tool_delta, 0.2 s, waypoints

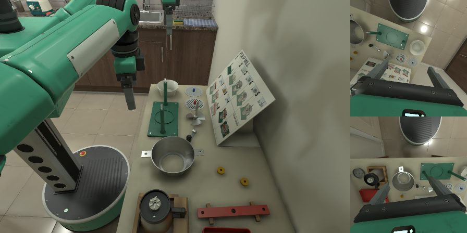R -120 308 430, 0 100 0, -13 0 99, 110. L -25 231 795, 0 100 0, -13 0 99, 110. Base. Camera 624, 1 68 73, 100 -2 0

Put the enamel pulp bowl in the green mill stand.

R491499504500500500500 L491498505500501500500 B549494499
